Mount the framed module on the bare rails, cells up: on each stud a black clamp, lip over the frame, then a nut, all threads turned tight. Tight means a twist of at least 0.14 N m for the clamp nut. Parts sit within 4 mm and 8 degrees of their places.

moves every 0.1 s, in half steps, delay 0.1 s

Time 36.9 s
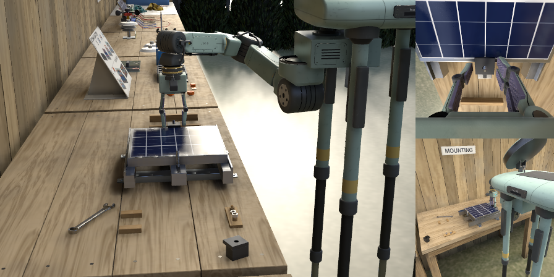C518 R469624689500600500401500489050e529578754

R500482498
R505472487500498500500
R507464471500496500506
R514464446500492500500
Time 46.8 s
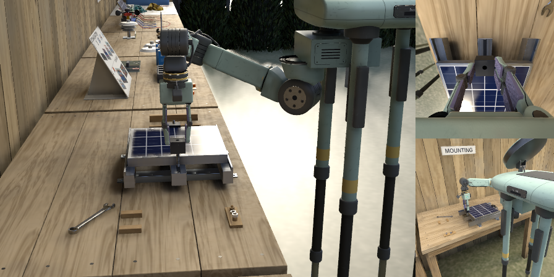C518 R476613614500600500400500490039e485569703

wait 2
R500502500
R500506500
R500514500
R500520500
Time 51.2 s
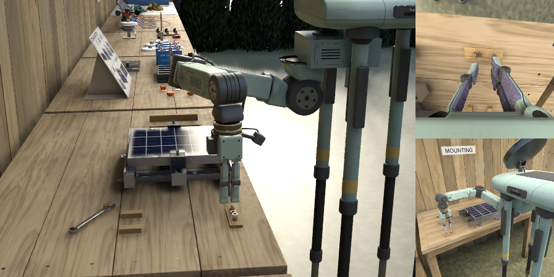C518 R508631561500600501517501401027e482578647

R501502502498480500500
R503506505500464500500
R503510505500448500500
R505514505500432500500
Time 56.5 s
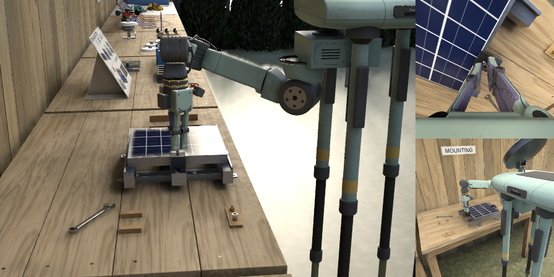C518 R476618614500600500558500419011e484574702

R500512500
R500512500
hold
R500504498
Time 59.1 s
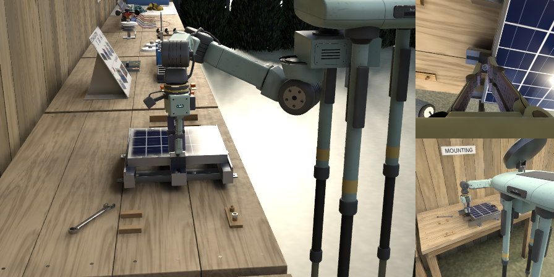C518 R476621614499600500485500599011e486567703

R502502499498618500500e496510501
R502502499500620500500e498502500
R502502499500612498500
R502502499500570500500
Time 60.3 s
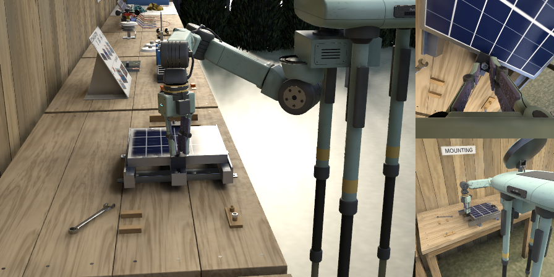C518 R476621613501600500586500551020e487565703

R500500502500426500500
R500502502500394502500
R500500500500384502500e482546497
R500500500500382500500
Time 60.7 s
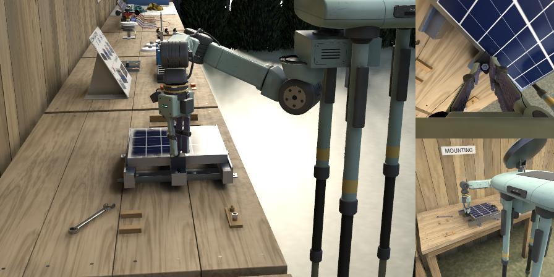C518 R476621614500600500555500584020e485569703

R500500500500382500500
R500500500500382500500e496512499
R502500500500380500500e499504498
R500500500500380500500e500498500
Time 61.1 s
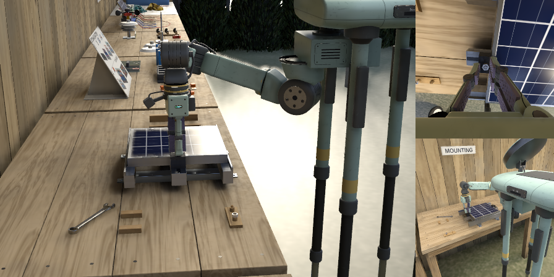C518 R476621614500600500472500596020e483577703

R500502500500382500500e500498500
R500500502500382500500e499504498
R501500502500380500500e501498502
R500500500498380500500
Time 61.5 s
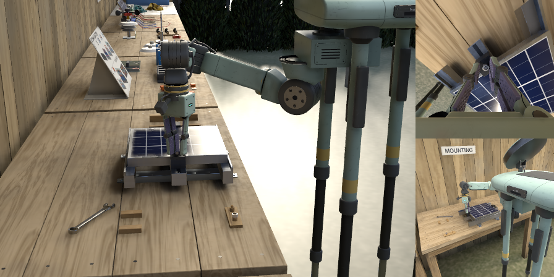C518 R476621614500600500408500540020e482577702

R500500500498382500500e503494503
R500500500500382500500
R500500502500382502500e502494500
R500500500500382500500e500498500
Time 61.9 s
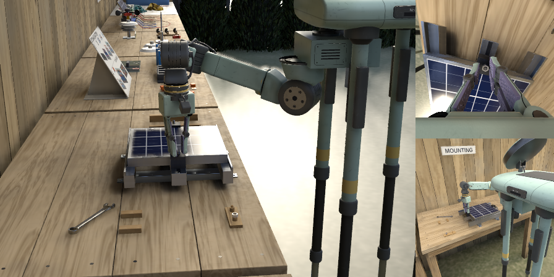C518 R476621614500600500411500455020e483577703

R498500501500384500500e500500500
R498500500500382500500e500500500
R498500500498380500500e498506500
R500500500500382500500e501496502
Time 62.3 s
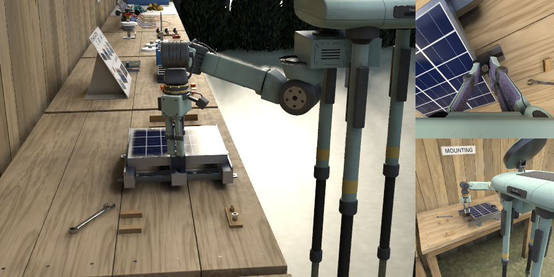C518 R476621614500600500477500403020e483577703

R500500500500382500500
R500500500500380500500e502494500
R500500500500382500500e502494500
R500500500500408500481
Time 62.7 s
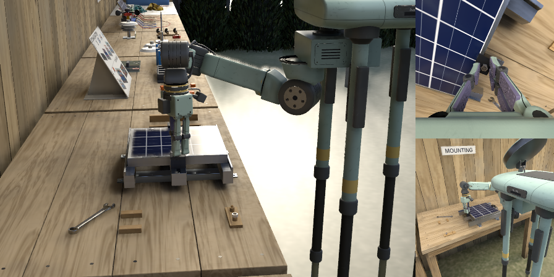C518 R476621614500600500560500420020e482577703

R500500498500452500500
hold
hold
hold
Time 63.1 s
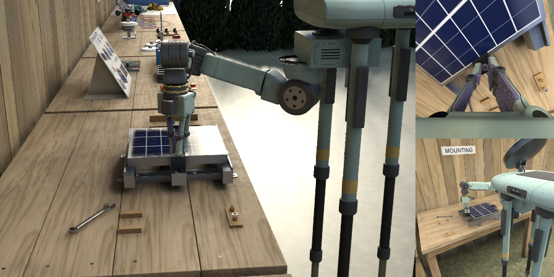C518 R476621614500600500587500451013e482578702

hold
hold
hold
R502500499498526500500
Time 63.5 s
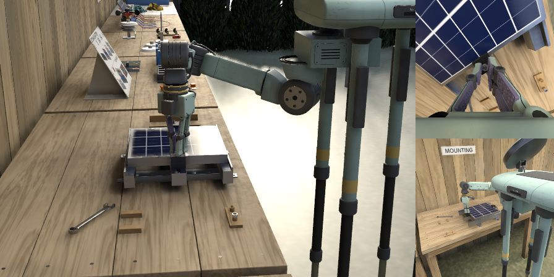C518 R476621614500600500587500451012e482578702

R502500499500572500500
R502500499500606500500
R502500499500620500500
R504500499498620500500
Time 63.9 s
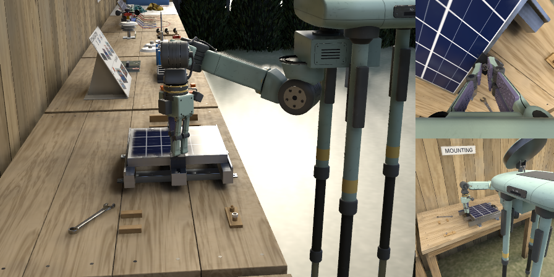C518 R476621614500600500558501418011e483574703

R504500499498620500500
R502500499500620498500e508482502
R502500499500620498500e500498500
R502500499500622500500e498504500
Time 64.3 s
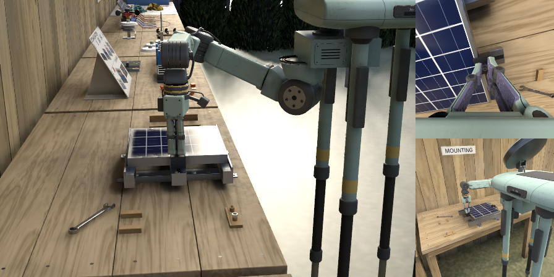C518 R476621614500600500475500403011e486567704

R503500497500618500500e496508499
R503500497500620500500e500500500
R503500497500620500500e498504500
R503500497500620500500e500500500
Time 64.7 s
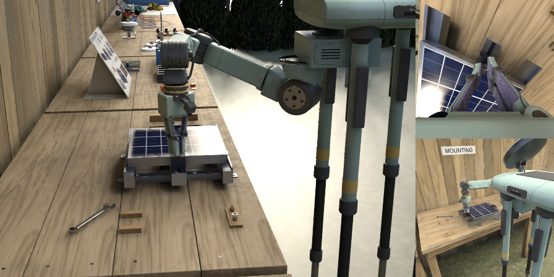C518 R476621614500600500410500457011e486568704

R503500497500620500500e498502500
R502500499500620500500e502496500
R500500498500620500500e499502498
R500500498500620500500e500498498
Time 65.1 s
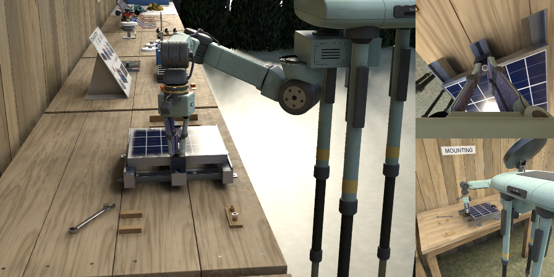C518 R476621614500600500409500541011e486568704

R500500498500618500500e499502498
R500500498500620500500e500498498
R500500498500620500500e499502498
R500500498500618500500e500496498
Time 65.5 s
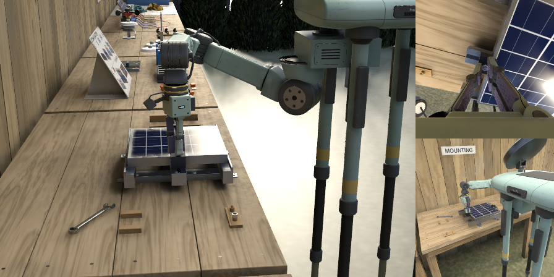C518 R476621614500600500474500597011e486568704

R500500498500620500500e499502498
R500500498500618500500e500498498
R500500498500620498500
R502500499500592500500
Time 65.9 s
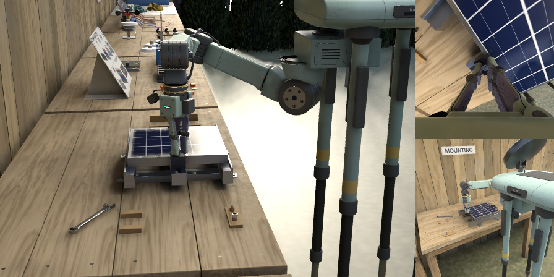C518 R476621614500600500558500582011e486568704

R502500499500546500500
hold
hold
R502500499500500498510
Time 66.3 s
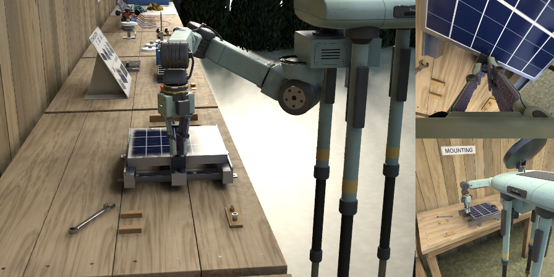C518 R476621614500600500586500551011e488564704

R502500499500500498508
hold
R500500500500498500500
R500500500500490500500
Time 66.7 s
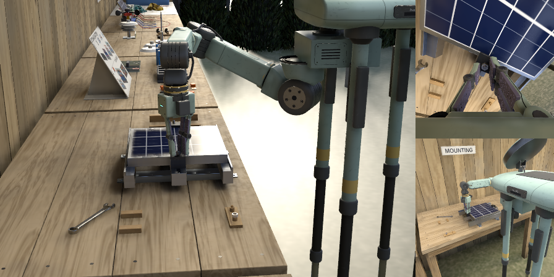C518 R476621614500600500586500551019e488564703

R500500500500452500500
R500500500500408500500e482540499
R500500500500386500500
R500500500500384500500
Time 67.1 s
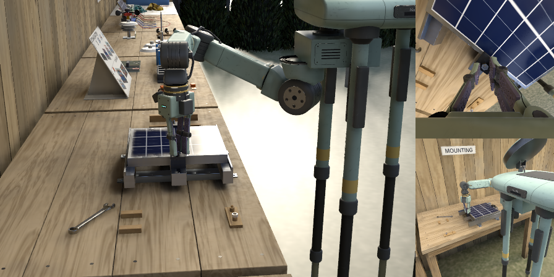C518 R476621614500600500563500578019e486568703

R500500500500382500500
R500500500498380500500
R502500500500382500500e496514499
R502500500500382502500
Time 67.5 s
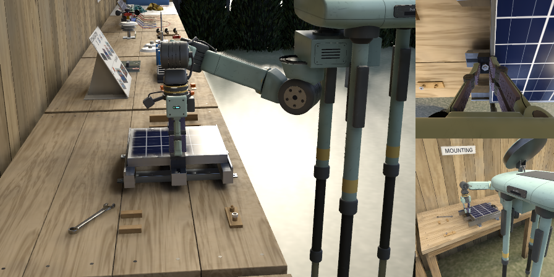C518 R476621614501600500482500598019e483576703

R502500500500382502500e502496500
R500500500500384500500e500496498
R500500502500382500500e500498500
R500500500500380500500e501498502
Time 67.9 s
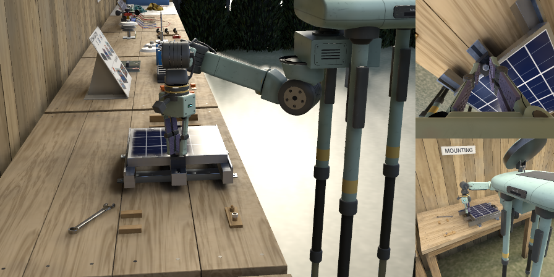C518 R476621614500600500413500550019e483577703

R500500502500380500500e500504502
R500500502500384500500e501498502
R498500500500382500500
R500500500500380500500e502494500
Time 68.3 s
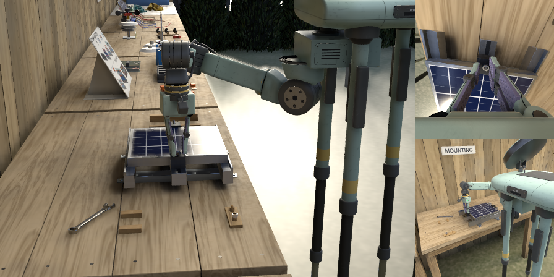C518 R476621614500600500406500465019e483577703

R500500500500380500500e500498498
R500500502500382500500e502496500
R498500500500382500500e500500500
R498500500500380500500e499502498
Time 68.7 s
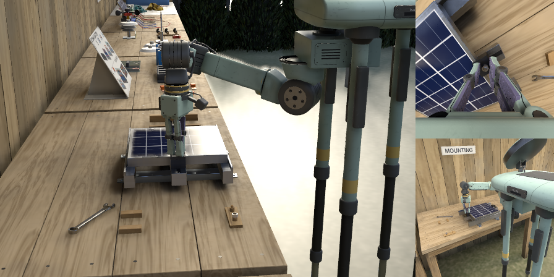C518 R476621614500600500466500406019e483577703

R500500500500382500500e500498500
R500500500500384500500
R500500500500382500500e500500500
R499502498500390500481e502496500
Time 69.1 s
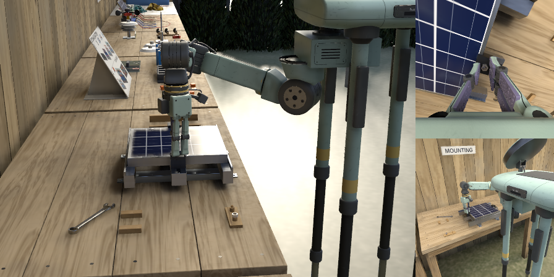C518 R476621614500600500551500414019e482578703

R498500500500432500500
R500500500500474500500
hold
hold
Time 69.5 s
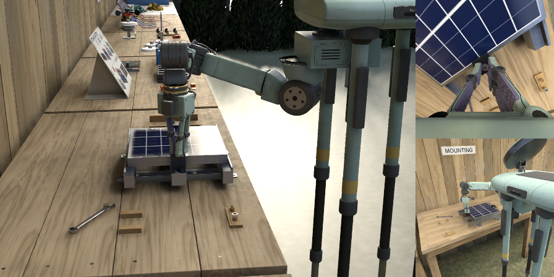C518 R476621614500600500587500451012e482578703

hold
hold
hold
R502498499500508500500
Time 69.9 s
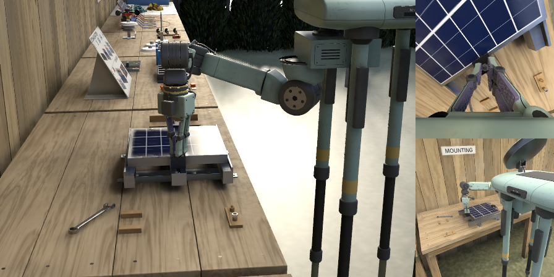C518 R476621614500600500587500451011e482578703

R502498499500548500500
R502498499500592500500
R502498499498614500500
R502498499498622500500e519454507
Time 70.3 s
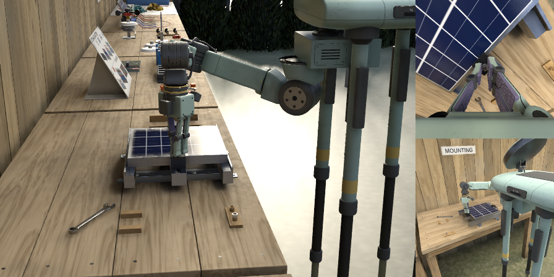C518 R476621614500600500567501426011e483574703

R502498499500620500500e514466503
R502498499500620500500e506486501
R502498499498620500500e500498500
R502498499498620500500e500500500
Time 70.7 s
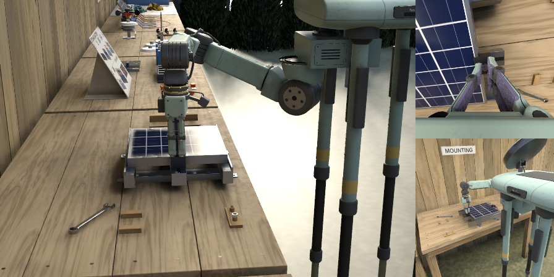C518 R476622614500600500485500401011e486568704

R502498499500618500500e500500500
R502498499500618500500e500502500
R502498499500616500500e498502500
R502498499500620500500e499500498
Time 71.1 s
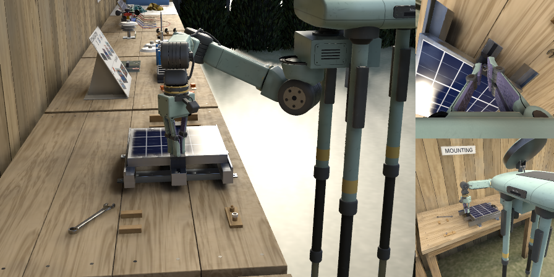C518 R476622614500600500415500447011e486568704

R503500497500620500500e500500500
R502500499500622500500e500500498
R500500498500620498500e500500500
R500500498500618500500e498500500
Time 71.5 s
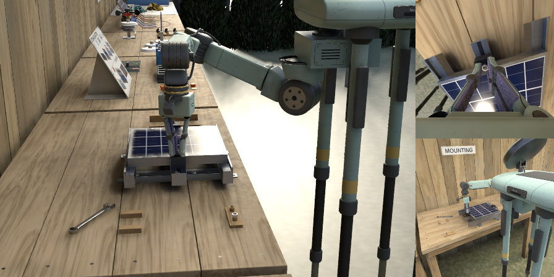C518 R476622614500600500405500532011e486568704

R500500498500616500500e498502500
R500500498500618500500e500502502
R500500498500616500500e500500500
R500500498500616500500e500500500
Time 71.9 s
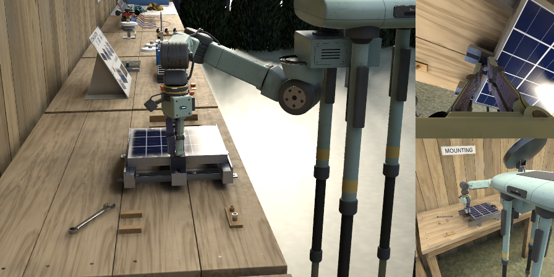C518 R476622614500600500464500593011e486568703

R500500498500618500500e500500500
R500500498500618500500e500502500
R500500498500620500500e504490501
R500500498500612500500e500500500
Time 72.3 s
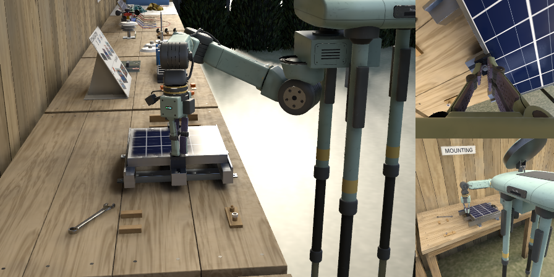C518 R476622614500600500548500588011e486568703

R502500499500570500500
hold
Re496506499
R502498499500500500500
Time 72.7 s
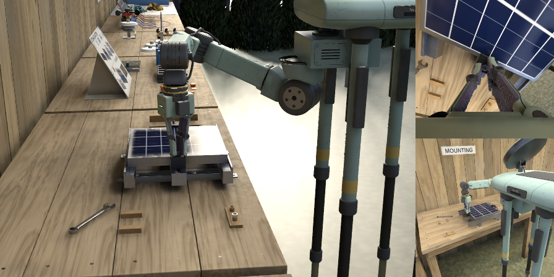C518 R476622614500600500586500551011e486567704

hold
hold
R502498499500498500510
R502498499500498500508
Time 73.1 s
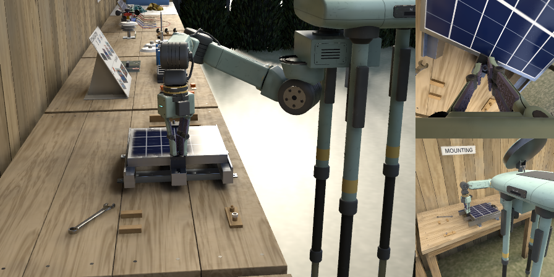C518 R476622614500600500586500551011e486568704

hold
hold
R498502500500492500500
R500500500500452500500
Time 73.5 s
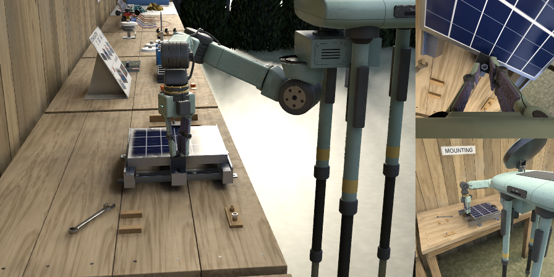C518 R476621614500600500586500551019e486568703

R500500500500408500500
R500500500500386500500
R500500500500380500500e485544496
R500500500500382500500e491528496
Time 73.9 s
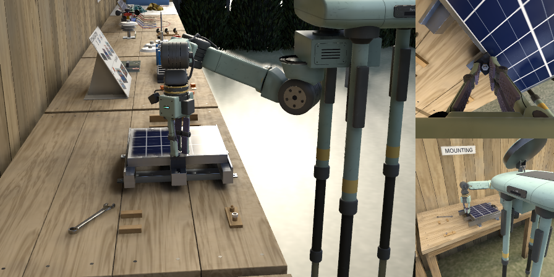C518 R476621614500600500545500589019e484573703

R502500500500382500500e498508500
R502500500500382500500e498506500
R500500500500384500500e501494502
R500500500500382500500
